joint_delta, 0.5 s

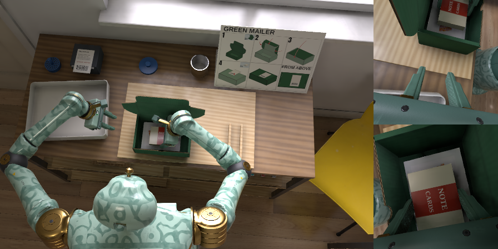R joints 59 29 -47 110 105 -116 15, 490 -76 57, 3 39 -92, 100 -9 0, 78. L joints 83 45 -68 98 127 -90 -21, 533 131 113, -6 -54 -84, -100 10 1, 39. Torso joints 211. Base. Camera 48 -162 1516, 32 -1 -95, -1 -100 0

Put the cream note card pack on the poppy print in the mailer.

R482497502493476512480515 B500500500
